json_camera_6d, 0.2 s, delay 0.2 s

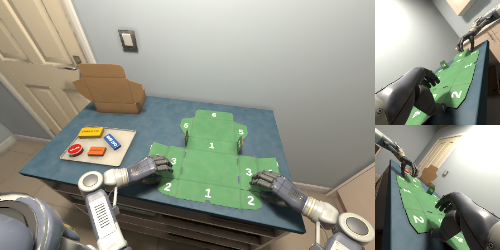R 252 230 574, -46 23 86, -55 -83 -7, 52, tips 12 12 124, 21 79 125, 4 79 125, -12 80 122, -27 82 109. L -89 190 615, 57 35 74, -69 69 21, 52, tips 13 -12 124, 21 -79 126, 4 -79 125, -12 -80 122, -27 -82 109. Base. Head 12 45. Camera 1465, 0 -71 -71
{"right": {"position": [0.252, 0.230, 0.574], "rotation": [-0.700, 0.504, -0.506, -0.549, -0.833, -0.069], "gripper": 0.052, "thumb": [0.012, 0.012, 0.124], "index": [0.021, 0.079, 0.125], "middle": [0.004, 0.079, 0.125], "ring": [-0.012, 0.080, 0.122], "little": [-0.027, 0.082, 0.109]}, "left": {"position": [-0.089, 0.190, 0.615], "rotation": [0.437, 0.637, -0.635, -0.694, 0.688, 0.212], "gripper": 0.052, "thumb": [0.013, -0.012, 0.124], "index": [0.021, -0.079, 0.126], "middle": [0.004, -0.079, 0.125], "ring": [-0.012, -0.080, 0.122], "little": [-0.027, -0.082, 0.109]}, "base": [0.000, 0.000, 0.000], "head": [0.211, 0.783]}

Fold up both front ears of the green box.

{"right": {"position": [0.225, 0.196, 0.547], "rotation": [-0.698, 0.503, -0.510, -0.547, -0.834, -0.074], "gripper": 0.043, "thumb": [0.016, 0.016, 0.125], "index": [0.021, 0.079, 0.125], "middle": [0.004, 0.079, 0.125], "ring": [-0.012, 0.080, 0.122], "little": [-0.028, 0.082, 0.109]}, "left": {"position": [-0.061, 0.161, 0.581], "rotation": [0.435, 0.636, -0.638, -0.691, 0.690, 0.217], "gripper": 0.043, "thumb": [0.016, -0.017, 0.124], "index": [0.021, -0.079, 0.126], "middle": [0.004, -0.080, 0.126], "ring": [-0.012, -0.080, 0.122], "little": [-0.027, -0.082, 0.109]}, "base": [0.000, 0.000, 0.000], "head": [0.211, 0.783]}
